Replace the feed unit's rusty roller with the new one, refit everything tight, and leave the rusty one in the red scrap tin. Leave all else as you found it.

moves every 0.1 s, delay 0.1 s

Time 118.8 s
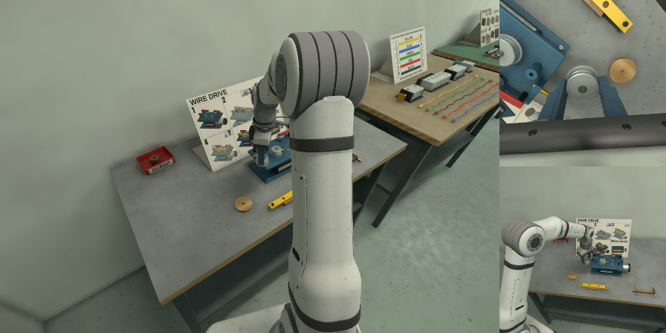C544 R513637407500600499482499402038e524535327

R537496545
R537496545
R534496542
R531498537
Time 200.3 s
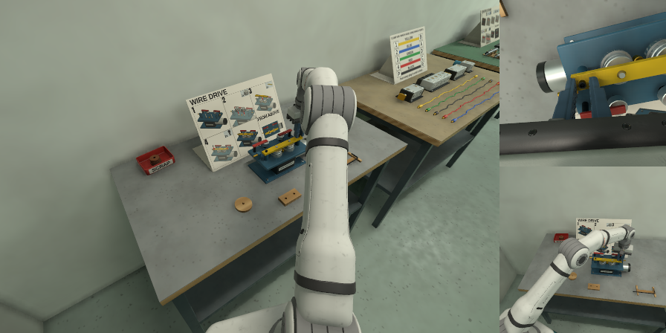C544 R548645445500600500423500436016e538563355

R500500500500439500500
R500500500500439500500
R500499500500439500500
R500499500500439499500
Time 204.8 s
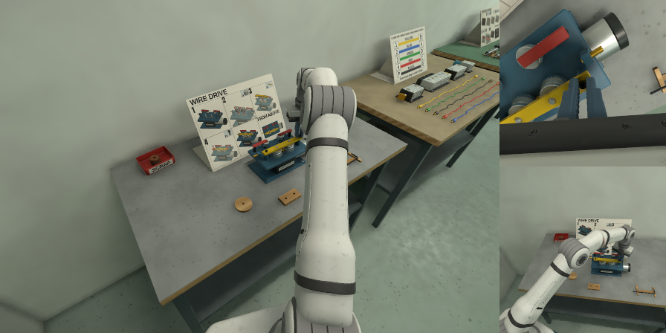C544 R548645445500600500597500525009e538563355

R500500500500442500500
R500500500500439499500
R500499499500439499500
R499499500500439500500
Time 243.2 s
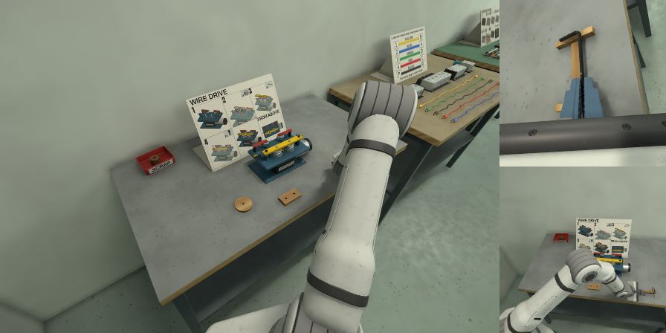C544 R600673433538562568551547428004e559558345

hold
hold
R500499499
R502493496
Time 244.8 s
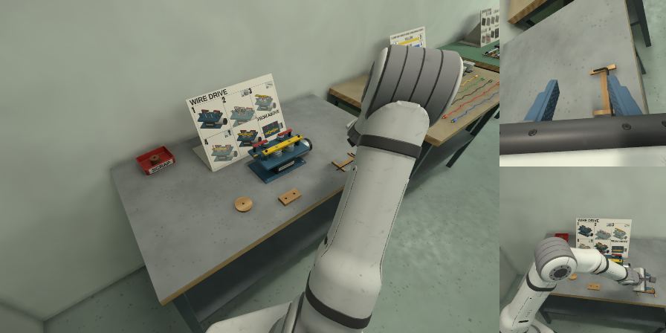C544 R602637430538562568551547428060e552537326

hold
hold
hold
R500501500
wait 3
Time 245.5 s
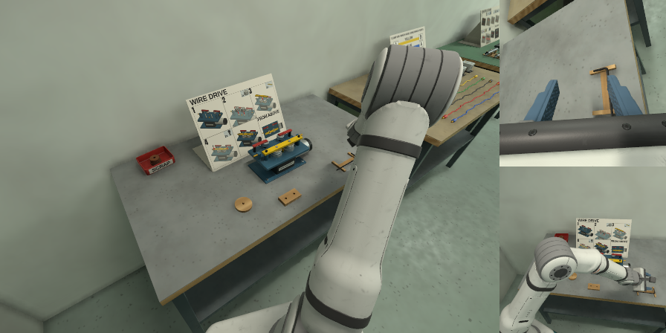C544 R602637430538562568552547428060e553538326

R501500500
hold
hold
hold
hold
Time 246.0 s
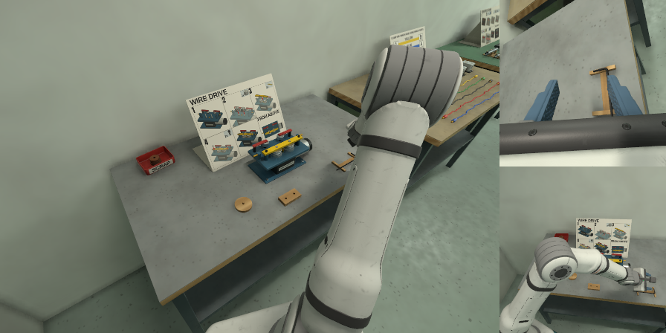C544 R603637430538562568552547428060e553538326

hold
hold
hold
hold
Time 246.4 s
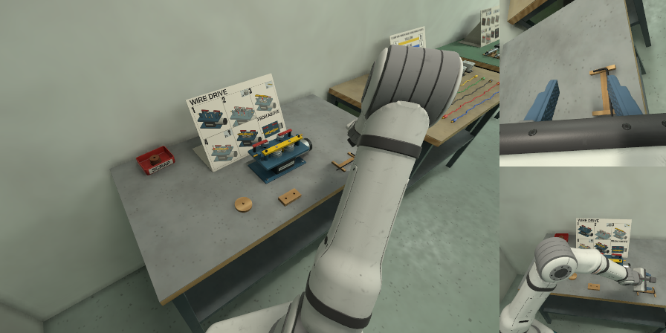C544 R603637430538562568552547428060e553538326

hold
hold
hold
hold
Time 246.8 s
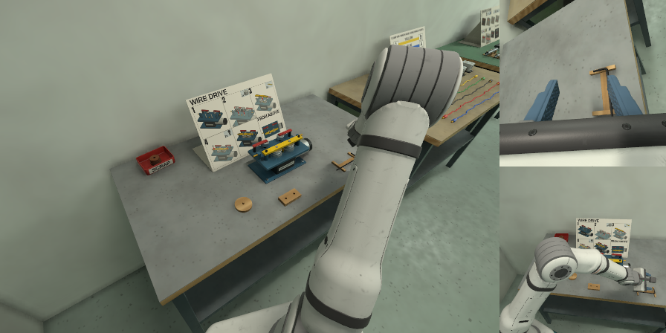C544 R603637430538562568552547428060e553538326

done
